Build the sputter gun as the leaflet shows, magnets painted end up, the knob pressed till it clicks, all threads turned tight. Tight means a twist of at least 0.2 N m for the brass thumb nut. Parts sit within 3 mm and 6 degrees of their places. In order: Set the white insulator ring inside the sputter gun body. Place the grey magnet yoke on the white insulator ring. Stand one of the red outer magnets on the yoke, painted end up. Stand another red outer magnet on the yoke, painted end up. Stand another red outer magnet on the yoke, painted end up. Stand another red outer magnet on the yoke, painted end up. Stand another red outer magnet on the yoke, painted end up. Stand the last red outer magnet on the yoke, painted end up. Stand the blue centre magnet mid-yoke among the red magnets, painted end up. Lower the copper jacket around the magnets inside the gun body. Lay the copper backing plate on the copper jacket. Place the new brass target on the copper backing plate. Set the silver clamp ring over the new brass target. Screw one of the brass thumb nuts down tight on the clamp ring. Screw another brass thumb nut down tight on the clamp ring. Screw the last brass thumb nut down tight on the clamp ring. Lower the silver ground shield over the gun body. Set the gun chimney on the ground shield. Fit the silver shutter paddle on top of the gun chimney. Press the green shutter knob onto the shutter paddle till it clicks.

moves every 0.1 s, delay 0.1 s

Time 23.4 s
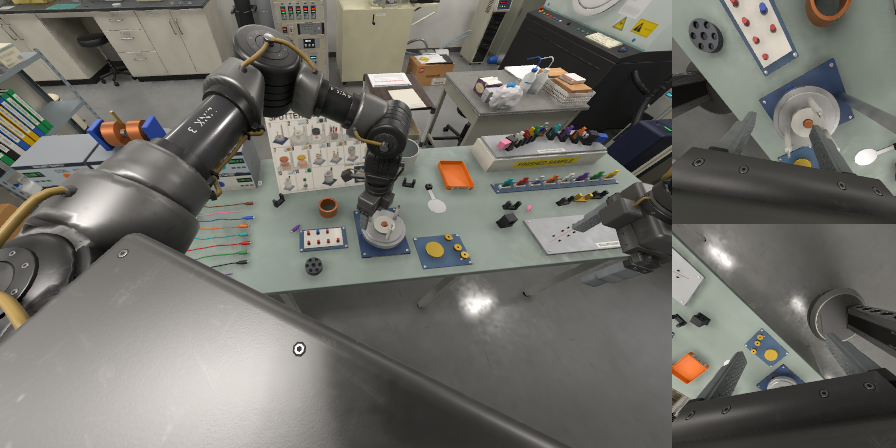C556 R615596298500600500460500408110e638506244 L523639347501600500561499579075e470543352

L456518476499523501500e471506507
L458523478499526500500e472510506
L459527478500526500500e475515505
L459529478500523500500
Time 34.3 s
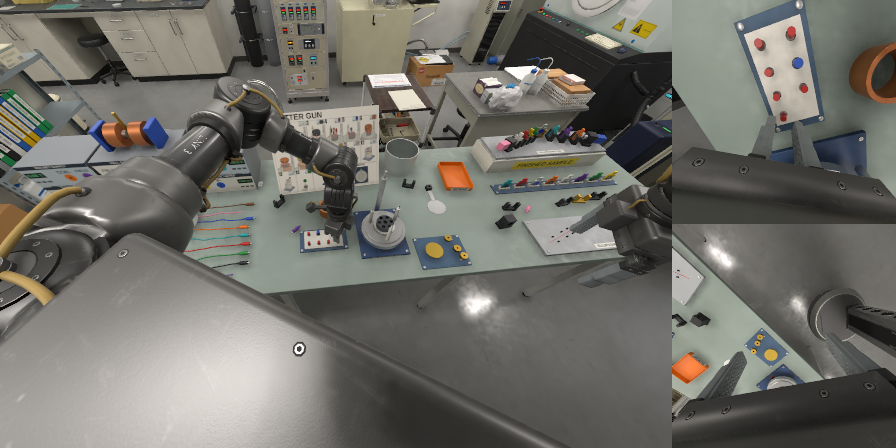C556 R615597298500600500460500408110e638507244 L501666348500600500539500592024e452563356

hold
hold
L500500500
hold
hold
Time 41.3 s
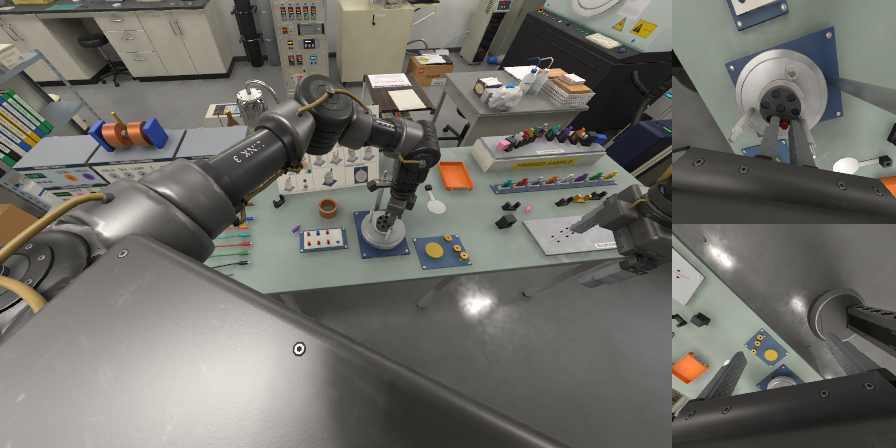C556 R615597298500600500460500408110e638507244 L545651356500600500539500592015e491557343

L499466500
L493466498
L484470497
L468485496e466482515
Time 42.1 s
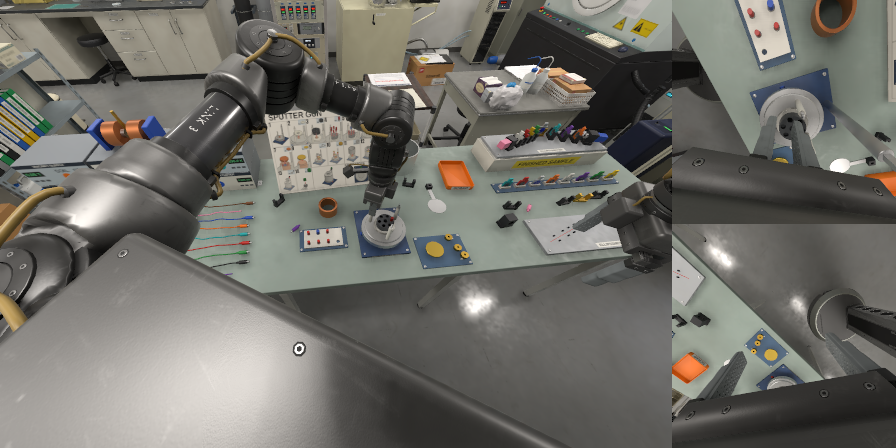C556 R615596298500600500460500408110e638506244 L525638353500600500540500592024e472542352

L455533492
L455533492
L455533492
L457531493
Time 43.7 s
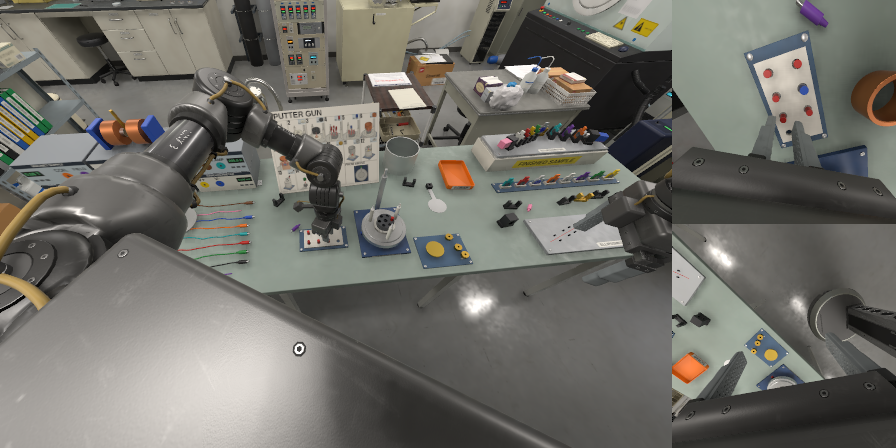C556 R615595298500600500460500408110e638506244 L492665347500600500540500592024e443559356

L500513499
L500516499
L500514500
L500509500
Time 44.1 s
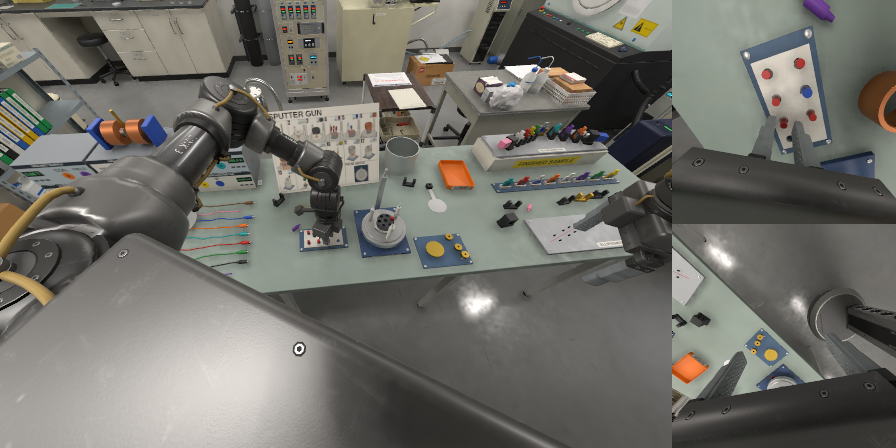C556 R615595298500600500460500408110e638506244 L493670347500600500540500592024e444563356

hold
hold
L500499500501500500484
hold
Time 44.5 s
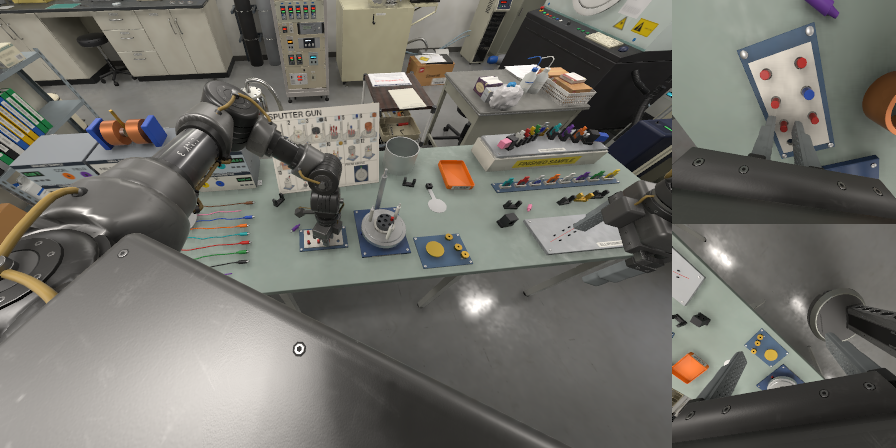C556 R615595298500600500460500408110e638506244 L492671347500600500540500592024e445564356

L500500500500500500500
hold
L500500500500500500497
hold
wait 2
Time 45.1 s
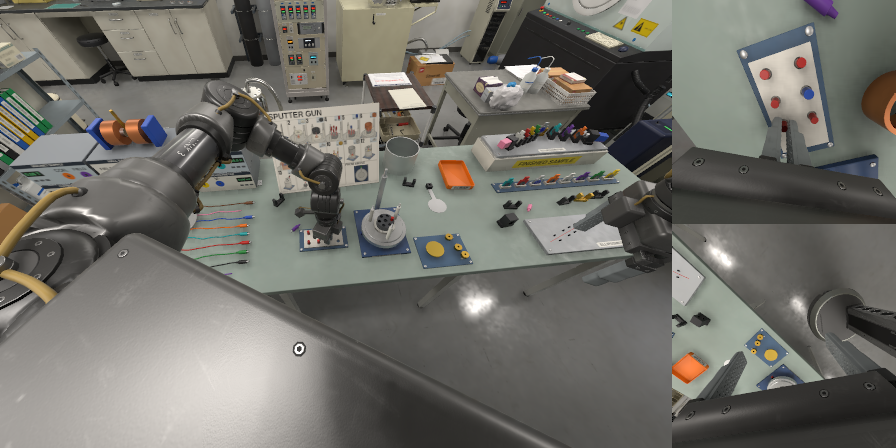C556 R615595298500600500460500408110e638506244 L493671347500600500540500592009e445564356

L500490500
L500479500
L504469501
L509464501
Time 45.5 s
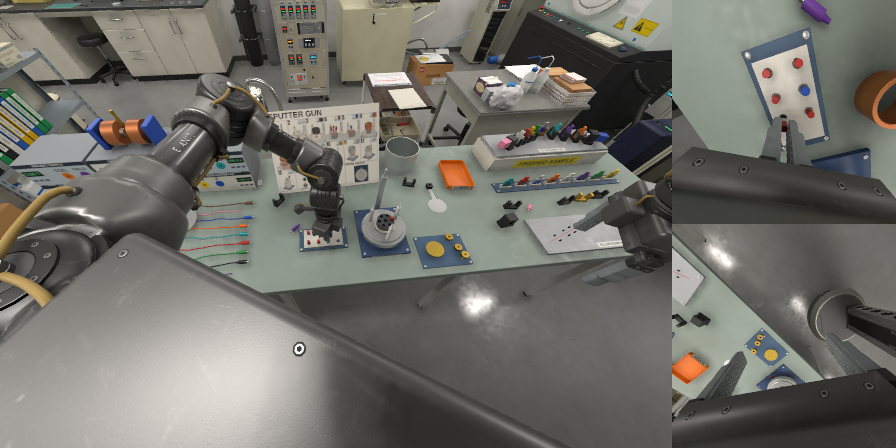C556 R615595298500600500460500408110e638506244 L493666347500600500540500592009e444561356

L521464503e516473501
L533467506e527474500
L542469508
L548469509
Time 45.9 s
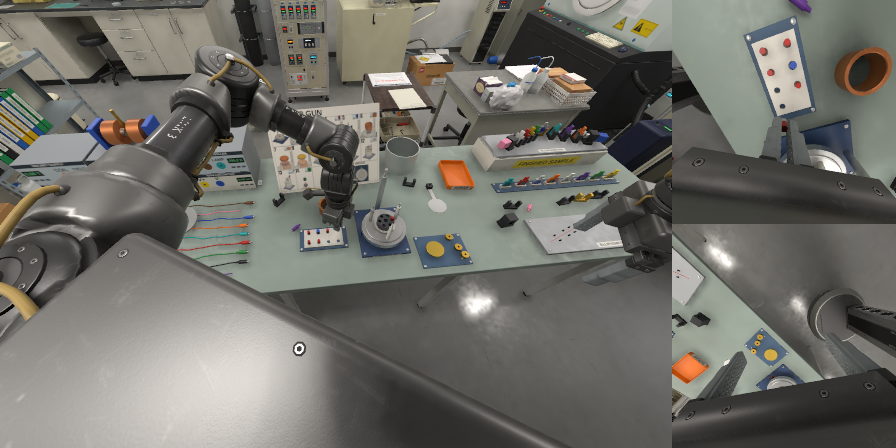C556 R615595298500600500460500408110e638506244 L501653349500600500540499592009e450551356

L549471509
L549473509
L546482508
L543493508
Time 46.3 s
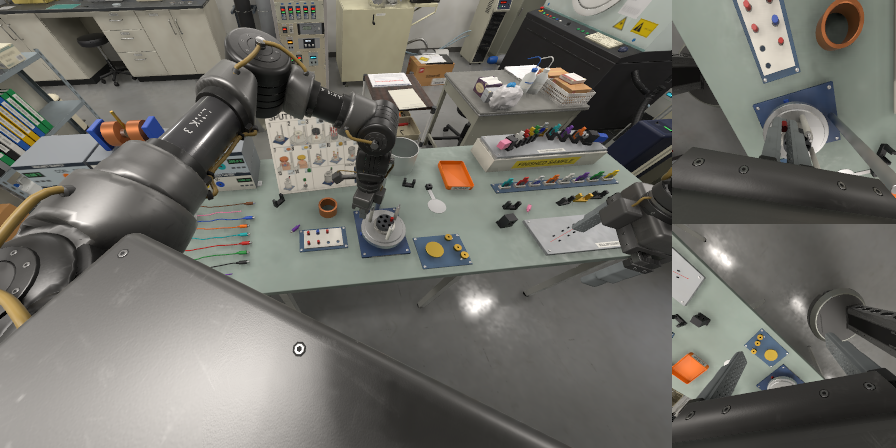C556 R615596298500600500460500408110e638506244 L523640353500600500540500592009e466545353

L531506506
L519516504
L507521502e510512497
L501519501
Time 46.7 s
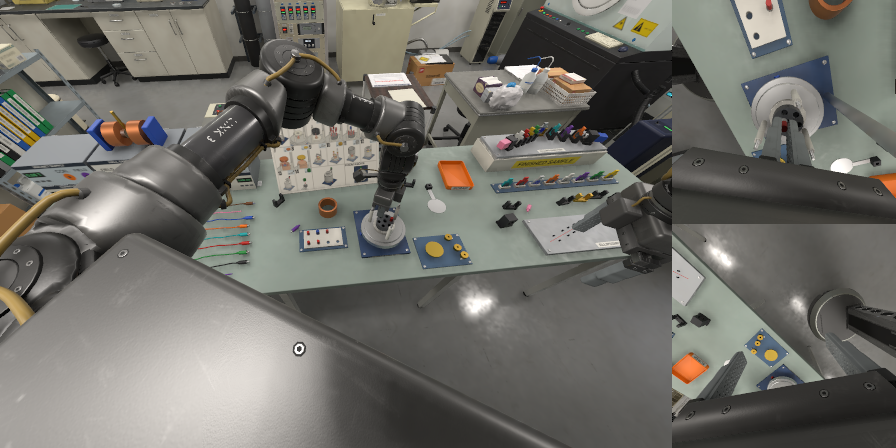C556 R615596298500600500460500408110e637506244 L535643356500600500540500592009e479547349

L499512500
hold
hold
hold
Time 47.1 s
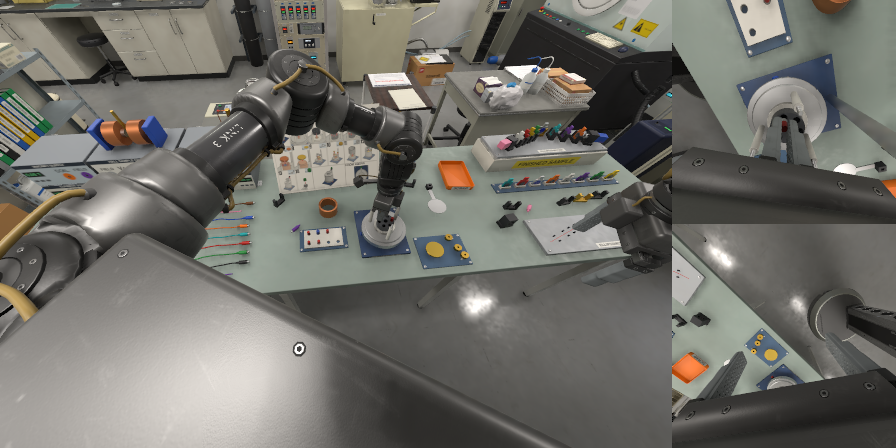C556 R615596298500600500460500408110e638506244 L535648356500600500540500592009e481550349

hold
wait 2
L500501500
L500503499
L500505499
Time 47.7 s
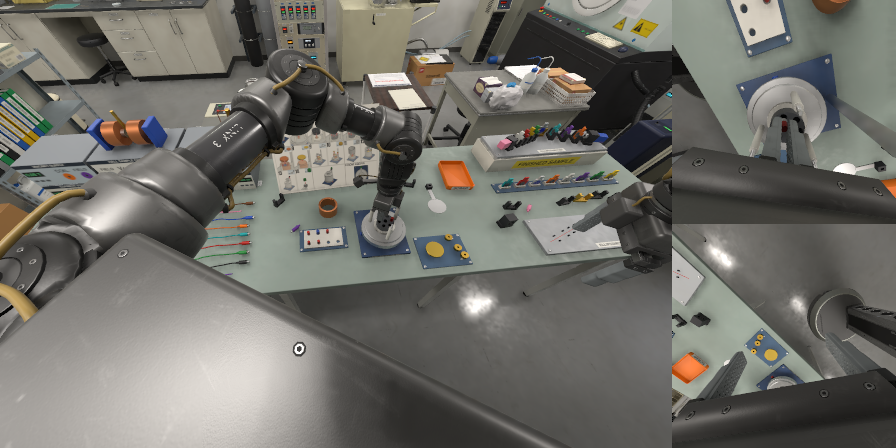C556 R615596298500600500460500408110e638506244 L535648356500600500540500592009e481550349

L499505500
L499505500
L499505500
L500505500
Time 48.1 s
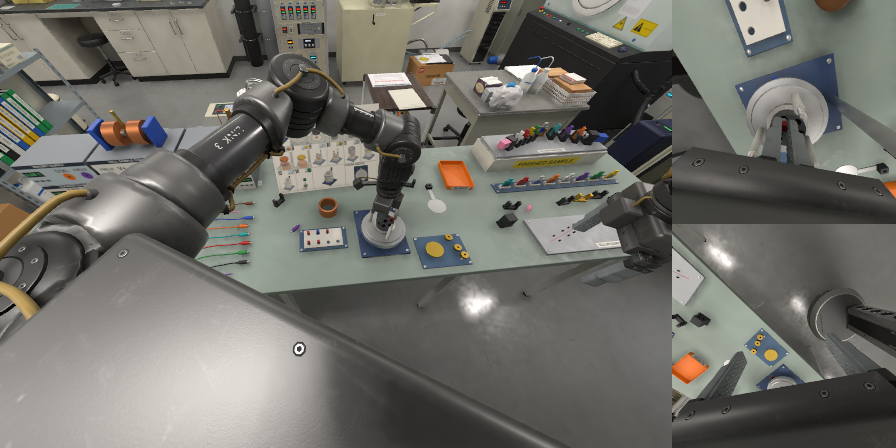C556 R615596298500600500460500408110e638506244 L535650356500600500540500592009e481551349

L500505500
L500505500
L500504499
hold
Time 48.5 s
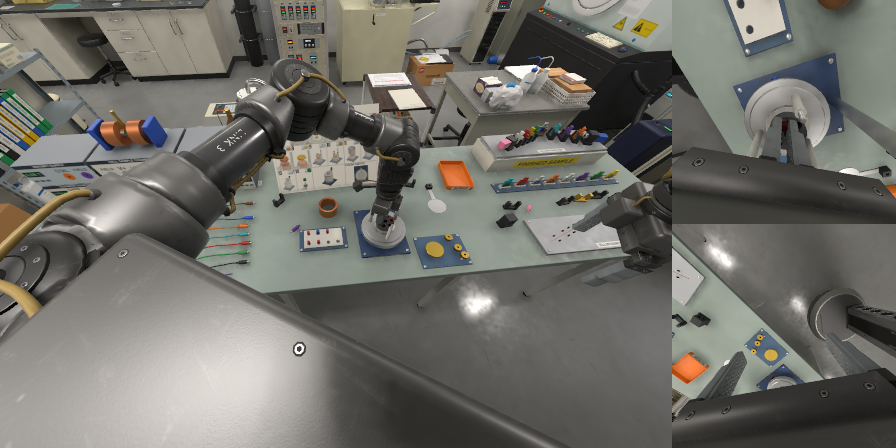C556 R615596298500600500460500408110e638506244 L535652356500600500540500592009e481553348

hold
hold
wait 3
L500500500500500500506
hold
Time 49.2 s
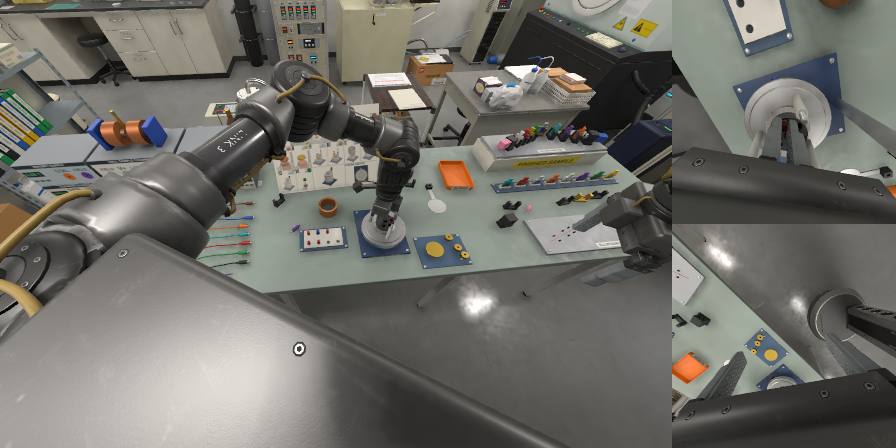C556 R615596298500600500460500408110e638506244 L535652355500600500540500592009e482553348

hold
hold
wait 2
L499492500
L499482500
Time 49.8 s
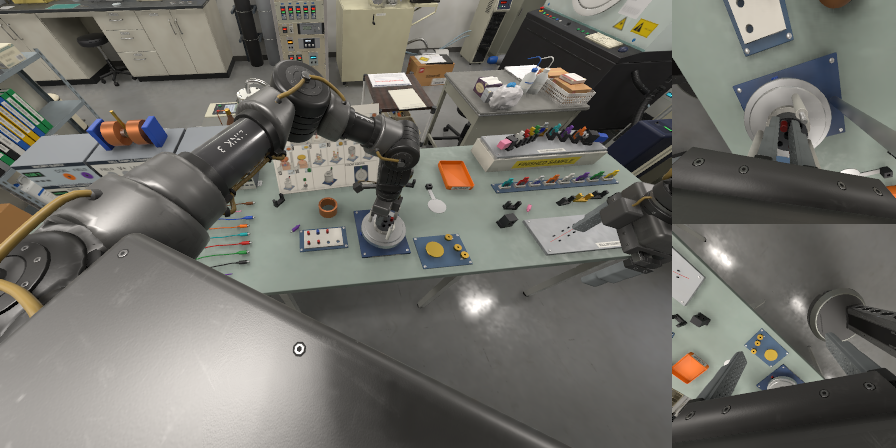C556 R615596298500600500460500408110e638506244 L535652355500600500540500592015e482553348

L500473500
L500469500
L496467501500499500500
L490469501499497500500e488477503
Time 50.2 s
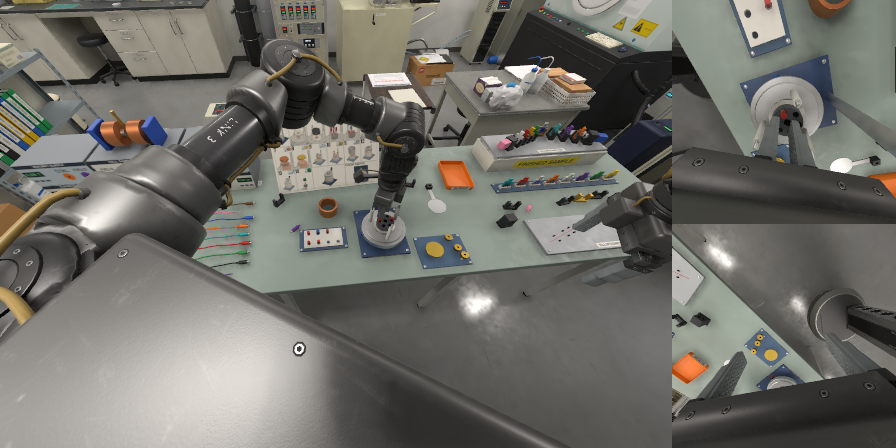C556 R615596298500600500460500408110e638506244 L535641356500600501540499592015e480547349

L476482501499494500500e475485508
L462497502500491500509e463495512
L456514502500487500500
L457526502499484500500
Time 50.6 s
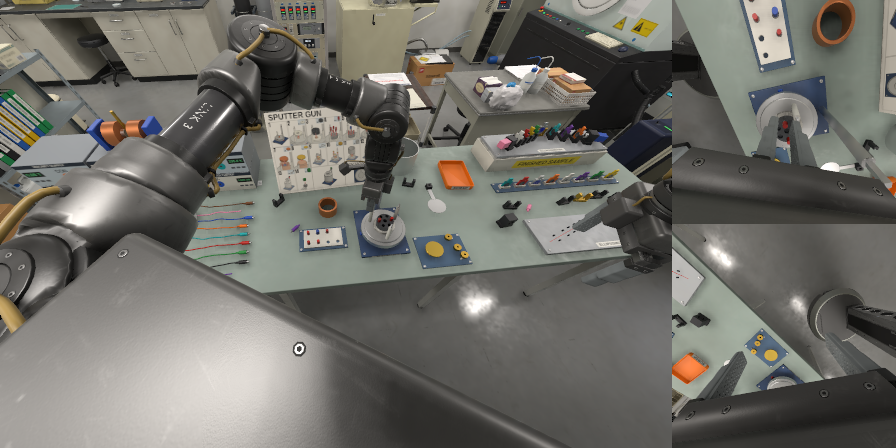C556 R615596298500600500460500408110e637506244 L525635356500600500533500595017e469541352

L459534501499484500500
L461535501500485500500
L461535501500485500500
L462534501500486500500
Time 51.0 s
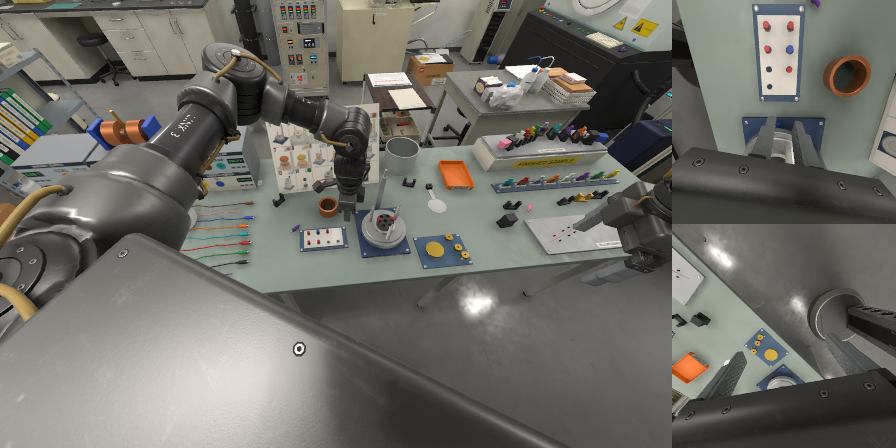C556 R615596298500600500460500408110e638506244 L508647356500600500510500599024e454550356

L465531501500487500500e474519501
L471527501500488500500
L482521501500493500500
L491517500
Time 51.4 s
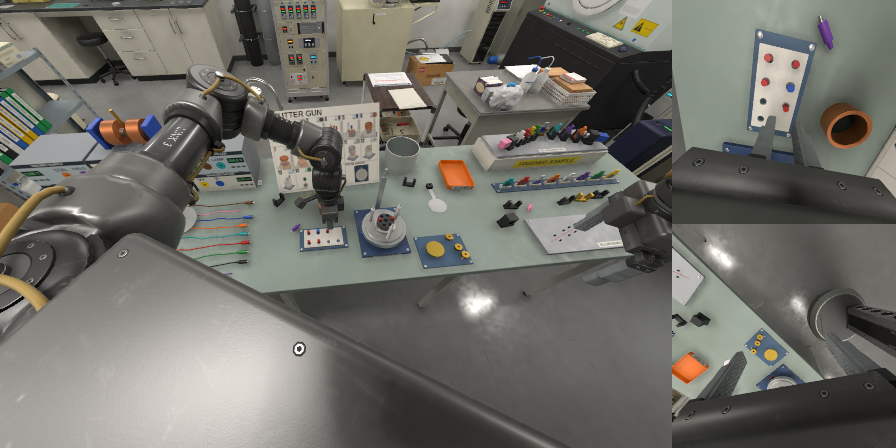C556 R615595298500600500460500408110e638506244 L493661357501600500489500599024e442558356

L497510500
hold
hold
hold
hold
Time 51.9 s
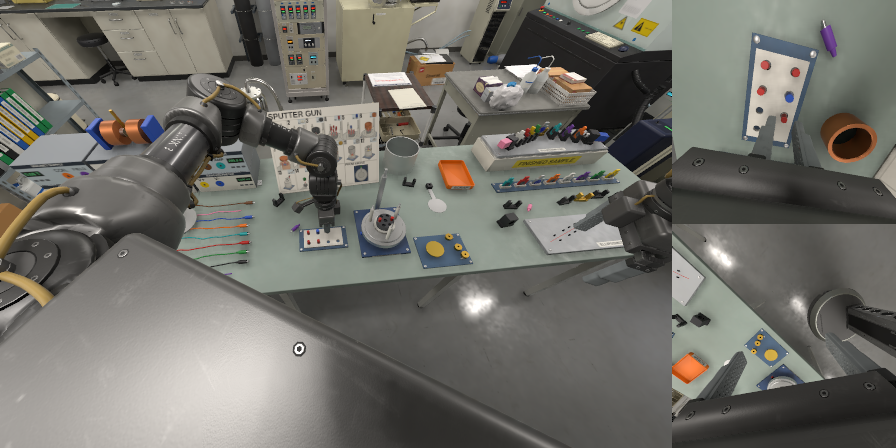C556 R615595298500600500460500408110e638506244 L491665357500600500489500599024e440561356

hold
hold
L501507500500499500500
L501513500
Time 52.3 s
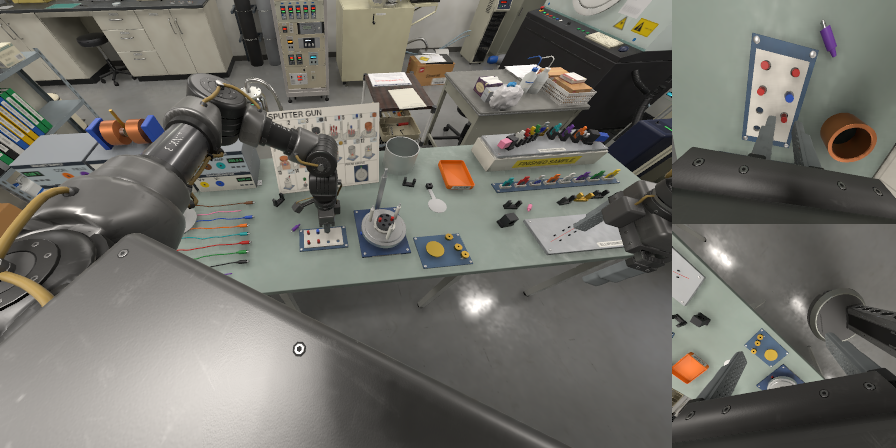C556 R615595298500600500460500408110e638506244 L491665357500600500489500599024e440561356

L500516500
L500514500
L500509500
hold
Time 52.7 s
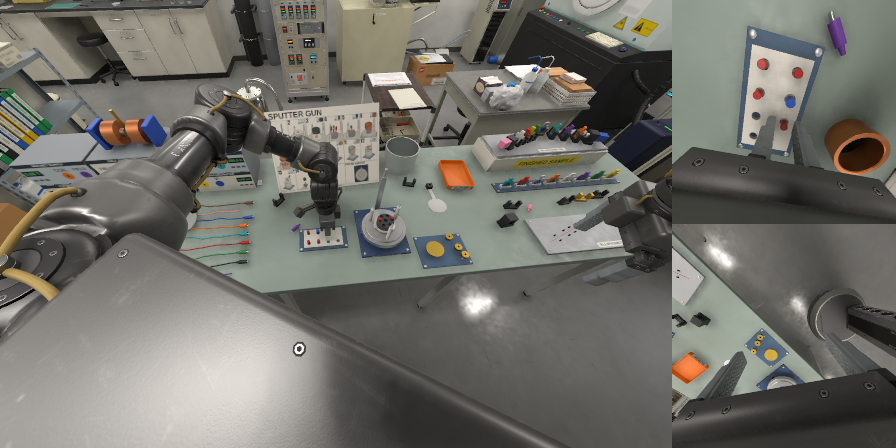C556 R615595298500600500460500408110e638506244 L491671357500600500488500599024e441565355

hold
L500499500500500501484
hold
L500500500500500500500
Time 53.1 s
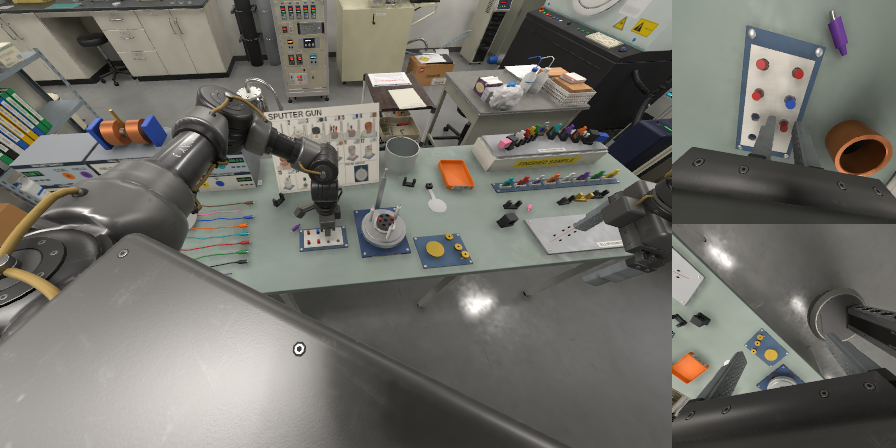C556 R615595298500600500460500408110e638506244 L491671357500600500488500599021e442566355

hold
L500500499500500500497
hold
hold
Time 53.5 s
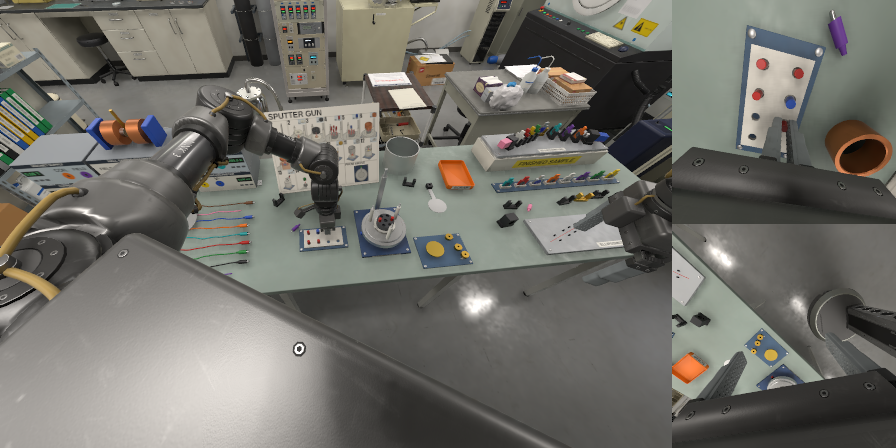C556 R615595298500600500460500408110e638506244 L491671357500600500488500599009e442566355

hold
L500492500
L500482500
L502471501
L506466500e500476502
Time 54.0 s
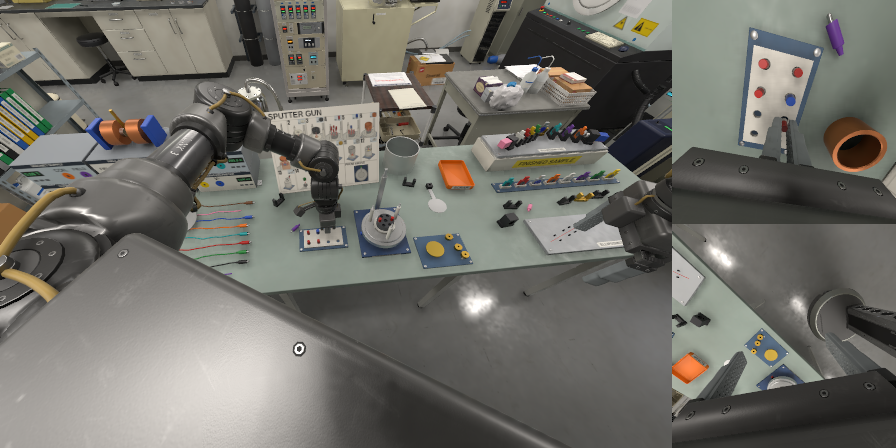C556 R615595298500600500460500408110e638506243 L491668357500600500488500599009e441564356

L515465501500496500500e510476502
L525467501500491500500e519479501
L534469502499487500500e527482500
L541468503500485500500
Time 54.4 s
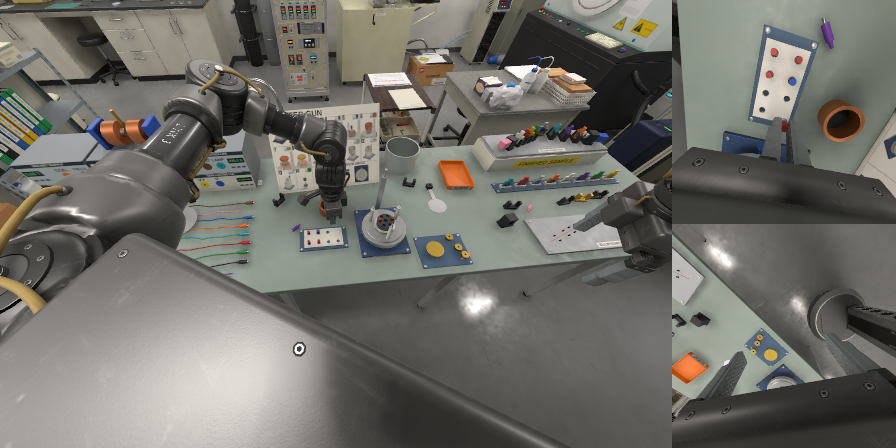C556 R615596298500600500460500408110e638506244 L497654357500600500482500598008e445555357

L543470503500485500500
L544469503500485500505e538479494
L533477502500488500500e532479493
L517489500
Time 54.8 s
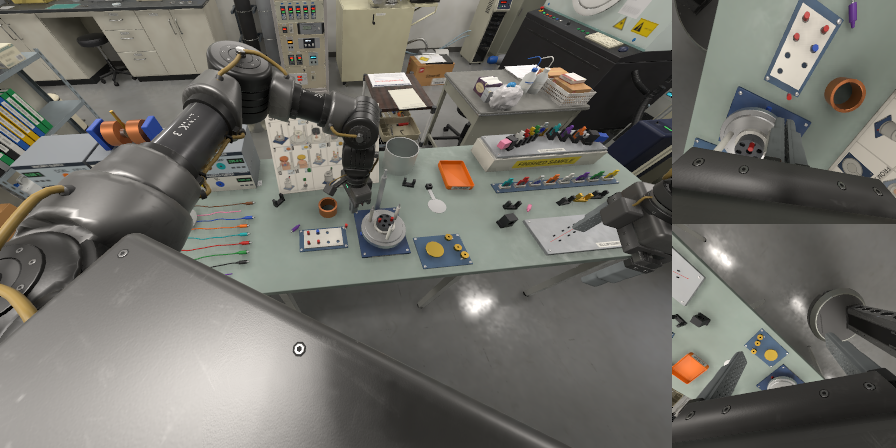C556 R615596298500600500460500408110e638506244 L515641359500600500461500592002e459547355

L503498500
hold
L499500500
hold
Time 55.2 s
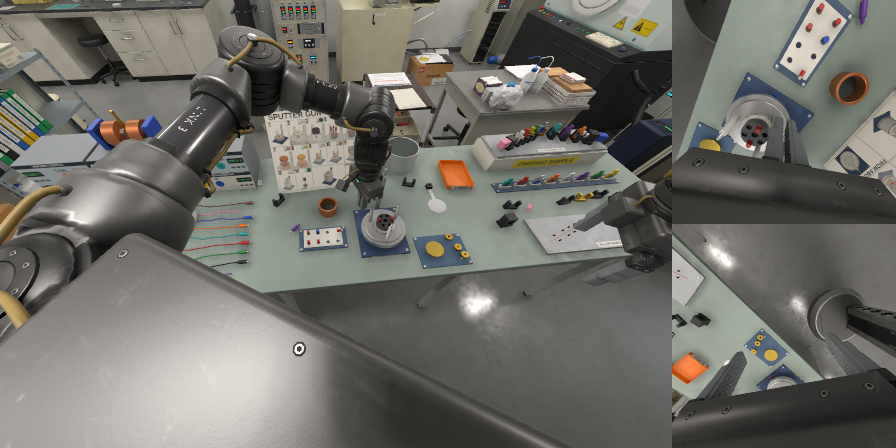C556 R615595298500600500460500408110e638506244 L519638359500600500456500590004e463544354

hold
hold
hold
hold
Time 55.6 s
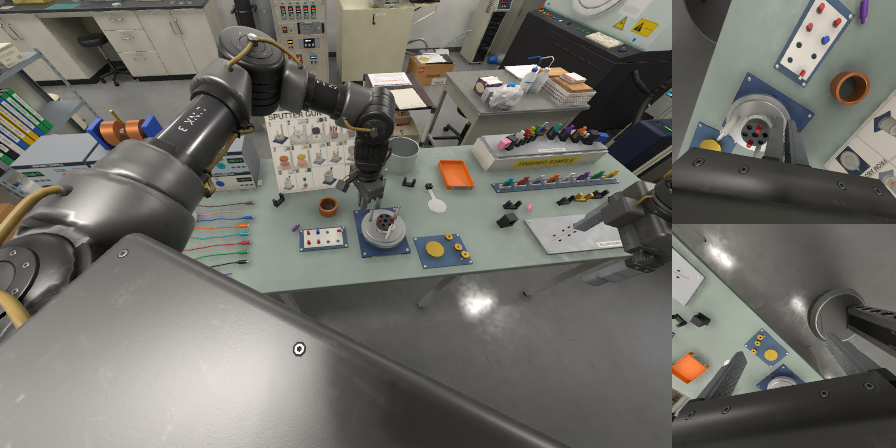C556 R615595298500600500460500408110e637506244 L519638359500600500457500590004e463544354

hold
L497504501501501497520
L494508501503503494500
L490514500504506490500
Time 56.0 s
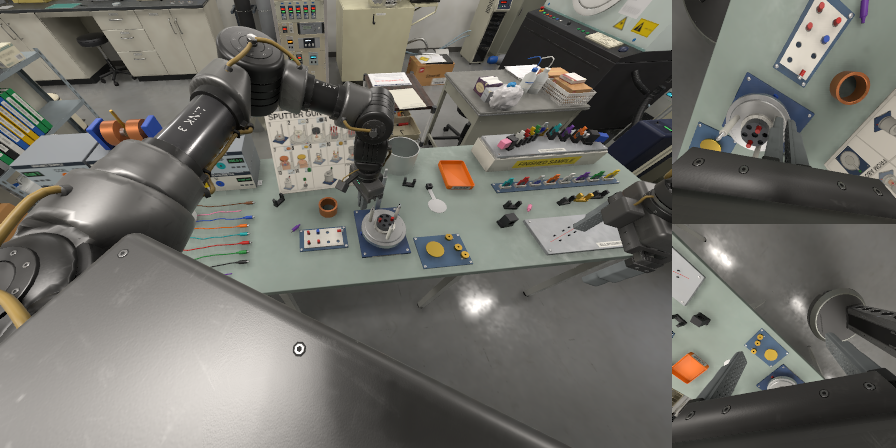C556 R615595298500600500460500408110e638506244 L519638359502600500457500590004e462545354

L487517500505508487500
L485520500506509484500
L484521500506509482500
L484522499505510481500
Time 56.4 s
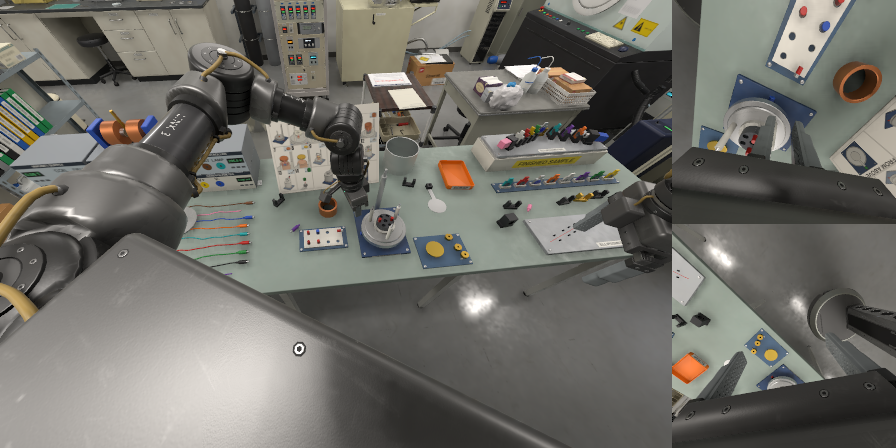C556 R615595298500600500460500408110e638506244 L514645359520598507467500594024e445551357

L484521499504510481500
L483521499504510481500
L484520499504509482500e449526484
L488516499503508485500e461521485
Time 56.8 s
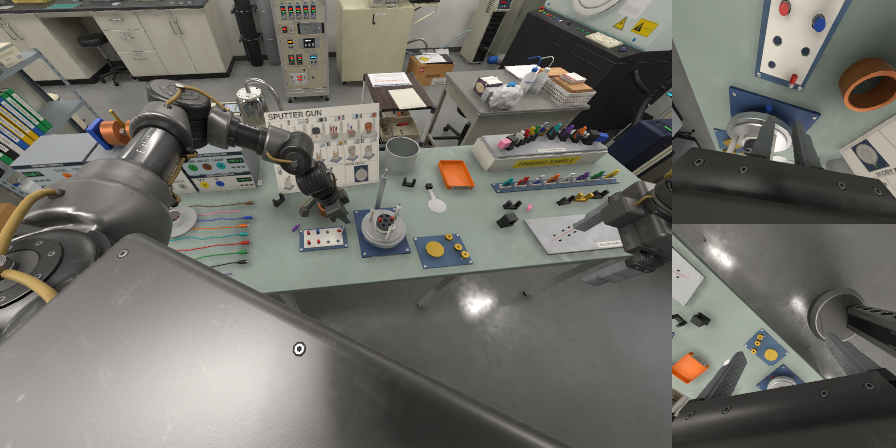C556 R615595298500600500460500408110e638506244 L508654358546588508481501598024e420564353

L493511499502506488500e474516488
L496511499501503493500
L497514499
L498510499
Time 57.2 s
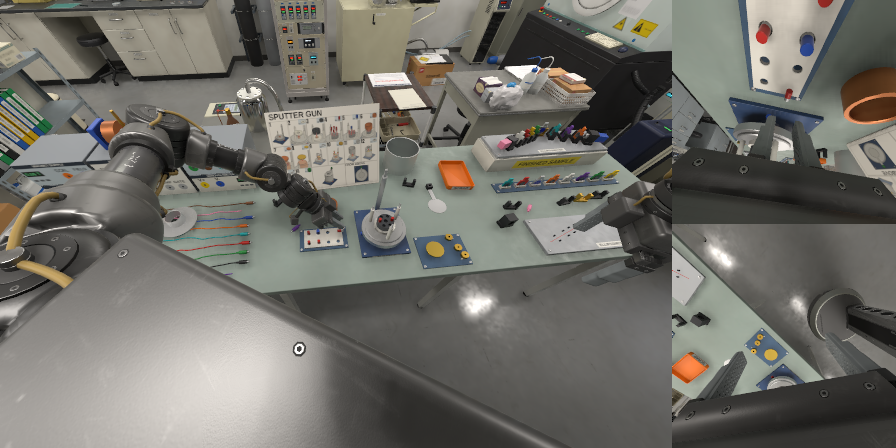C556 R615595298500600500460500408110e638506244 L504660358560579507489500599024e409571348

L499504500
hold
hold
hold
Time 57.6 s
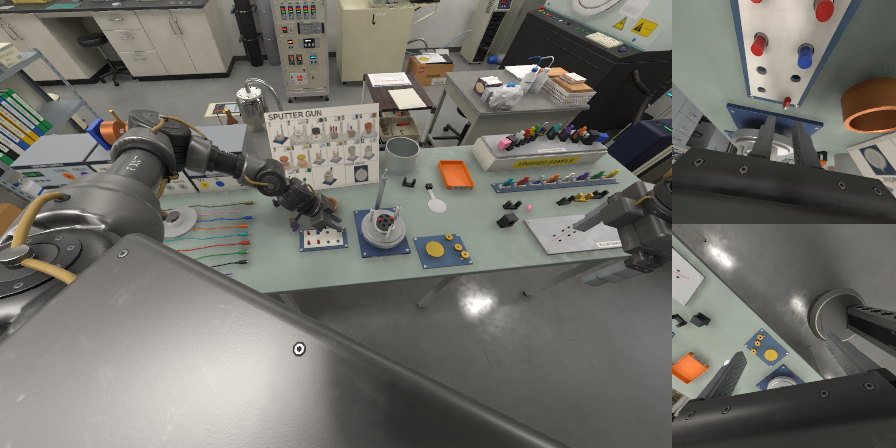C556 R615596298500600500460500408110e638506244 L503663358561579507489500599024e409573347

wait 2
L500505499
L499511499500499500500
L499514499
L499512500
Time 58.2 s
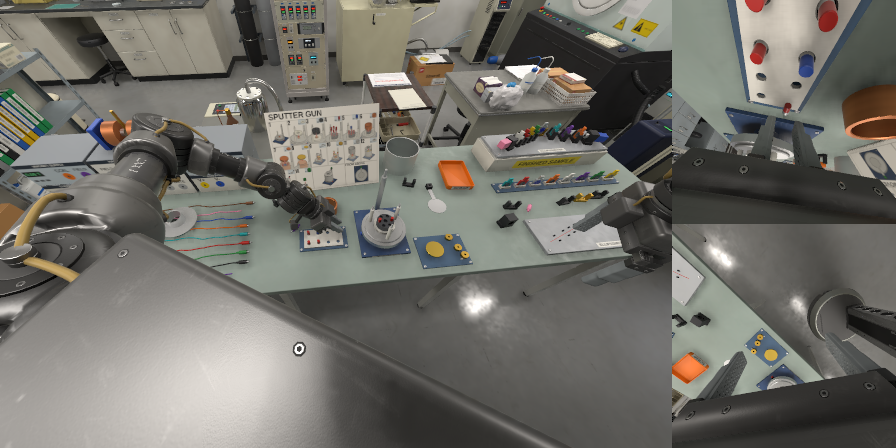C556 R615596298500600500460500408110e638506244 L503666358561579507488500599024e409575347

L500510499
L500509500500499500500
hold
hold
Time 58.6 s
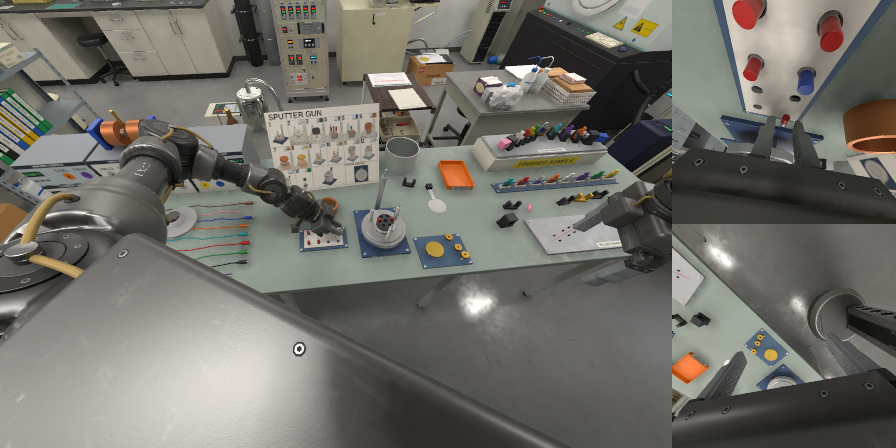C556 R615596298500600500460500408110e638506244 L503670358561579508488500599024e410578347

hold
L500500500500500500482
hold
hold
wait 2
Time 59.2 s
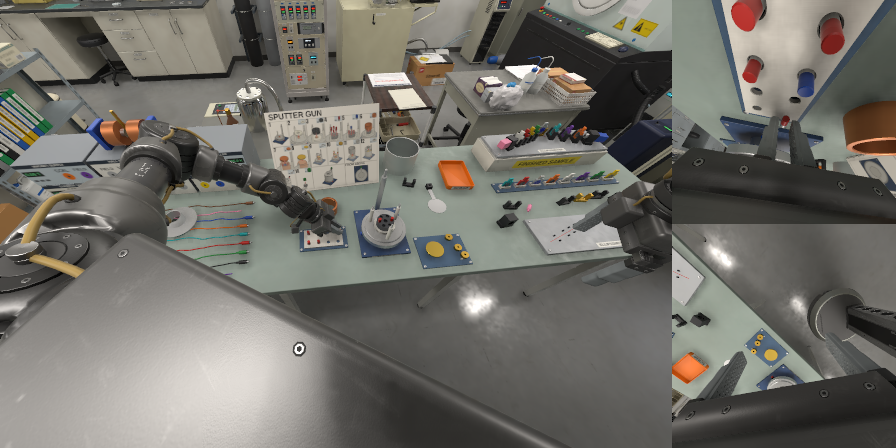C556 R615596298500600500460500408110e638506244 L503671358561579508487500599009e410578346

hold
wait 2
L500490500
L500481500500501500500
L499474499500504502500
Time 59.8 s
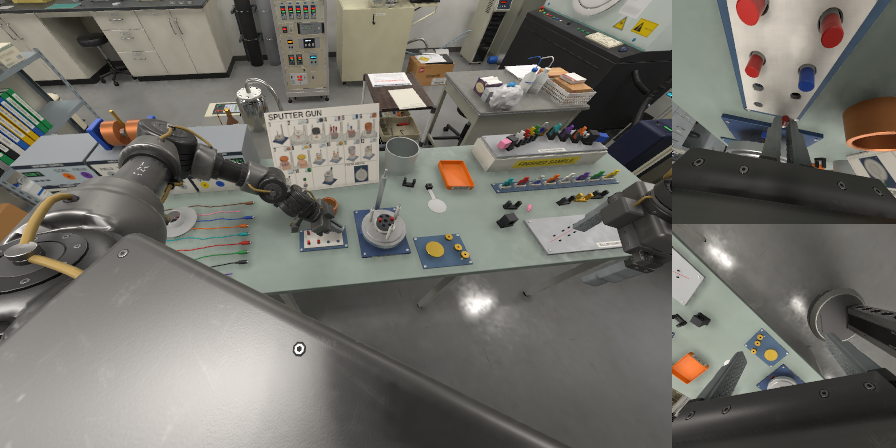C556 R615596298500600500460500408110e638506244 L503668358561579508488500599009e410577346

L498474498499509504500e504474508
L497483497500518509500
L496495496501526513500
L496501497502529515500
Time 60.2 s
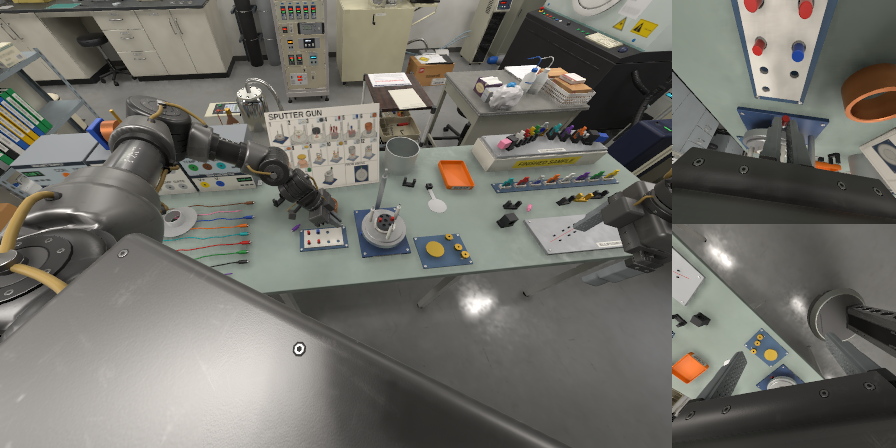C556 R615595298500600500460500408110e638506244 L502660357556583499502500600009e411568350

L496501498503529514500
L495501498505530514500
L494501498507530514500
L494501499509530513500e543479506
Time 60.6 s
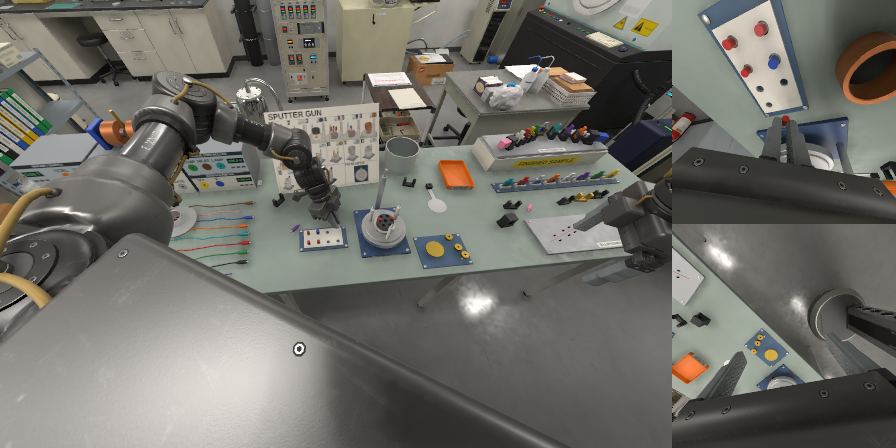C556 R615595298500600500460500408110e638506244 L500660356531594483548500588009e426560355

L494501501510529512500e540482504
L495501502511529511500e532492501
L495501502511530509500
Re500500500 L495501502512529508500e521498500
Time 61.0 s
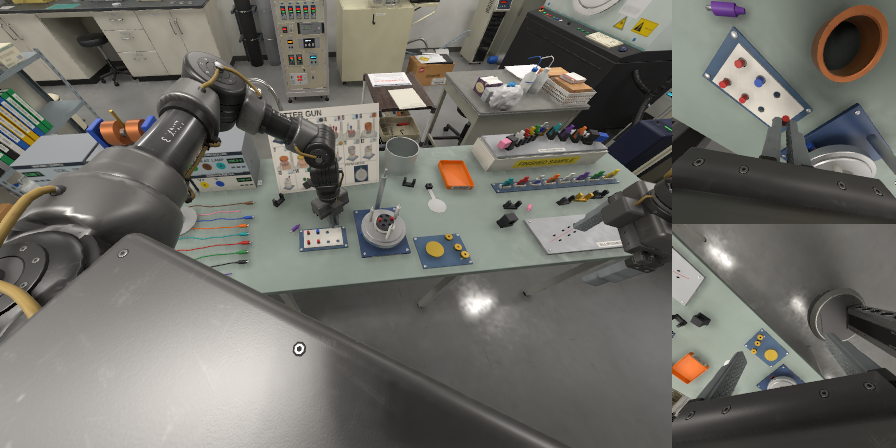C556 R615595298500600500460500408110e637506244 L497660356511599488577499564009e442553357

Re500501499 L496501503514529506500e515501499
Re500500499 L497501502514529505500e507507499
L498500503514529504500
L498500503515529502500
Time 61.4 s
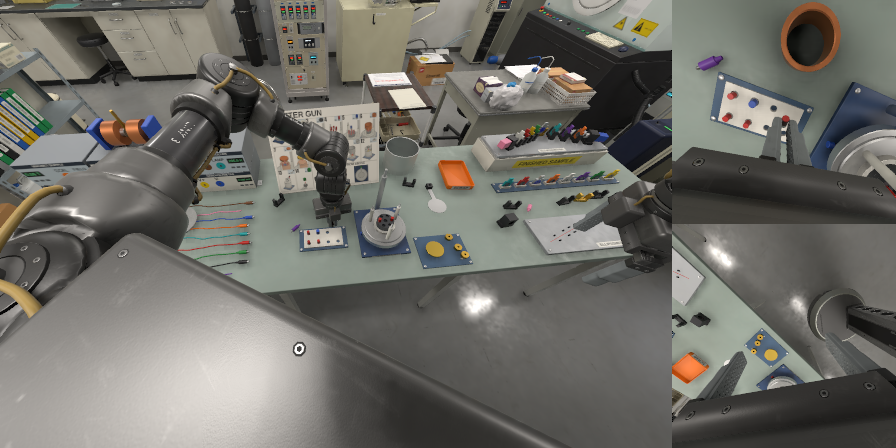C556 R615595298500600500460500408110e638506244 L496661357499600507598500521009e448554356

L499501503515529500500e495505500
L500501503514529498500e485510500
L500500503514529497500
L501500502514529495500e468513500
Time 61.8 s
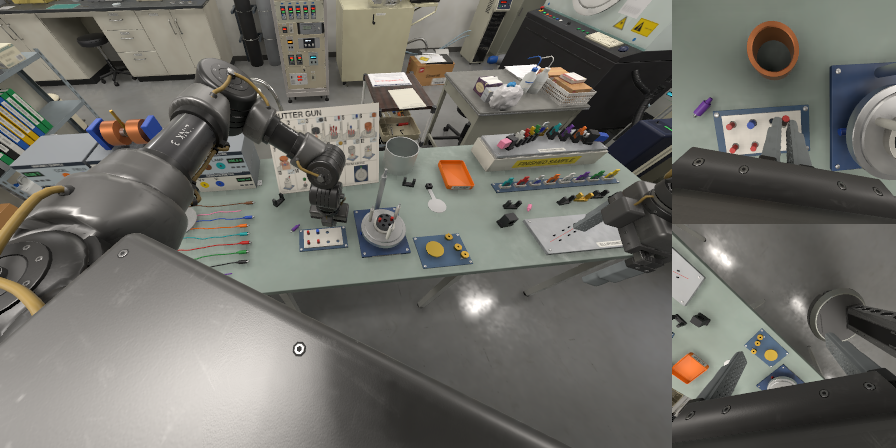C556 R615595298500600500460500408110e637506244 L496661359507596527597500477009e446556356

L502500501514529493500e456520496
L503500501513530492500
L503499501512530491500
L503499500511529489500e437523483
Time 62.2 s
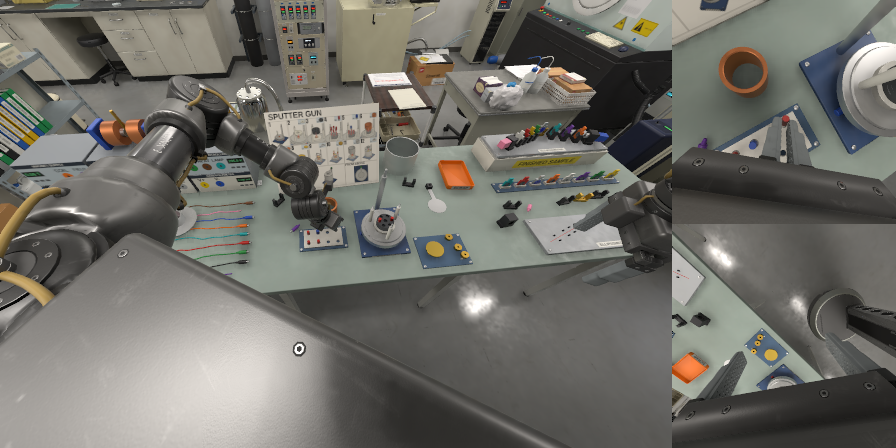C556 R615595298500600500460500408110e638506244 L497661359530588537579500439009e430562355

L503499499510529488500e439526478
L503499498508530487500
L504497498508530486500
L504497497506529485500
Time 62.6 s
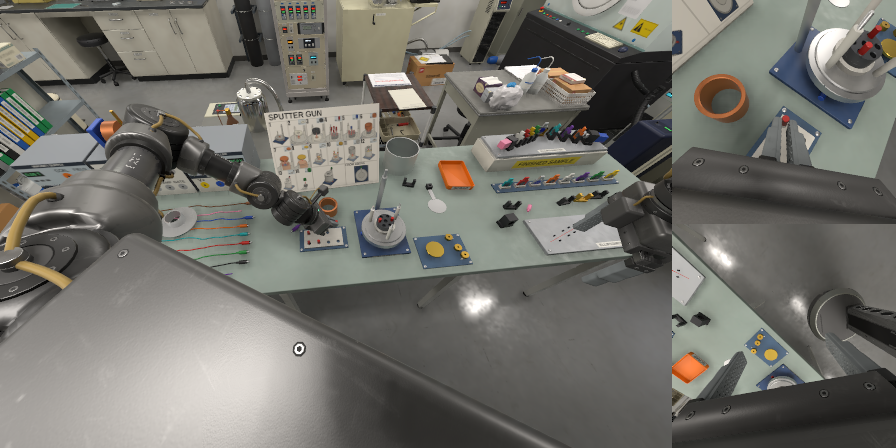C556 R615595298500600500460500408110e638506244 L498661359557576530547500412009e408571348

L504499496504527486500
L502503497502521489500
L499508497501514492500
L499514498500508496500
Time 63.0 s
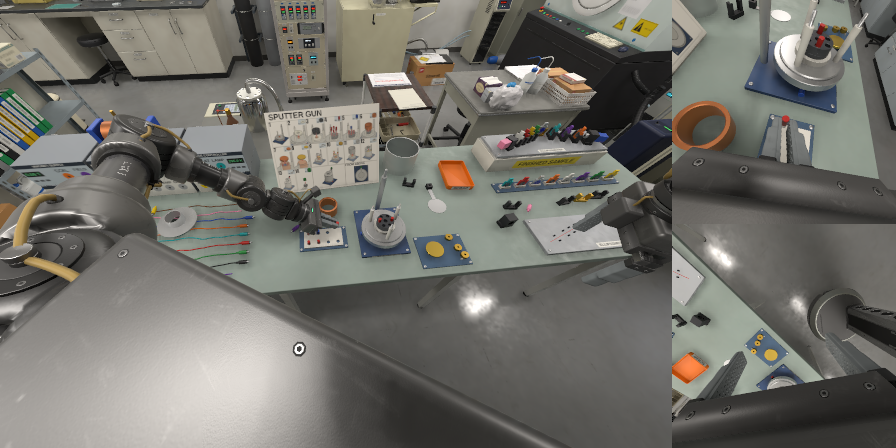C556 R615596298500600500460500408110e638506244 L499662357576563511514500401009e400574343

L500516499500503498500
L500511500
hold
hold
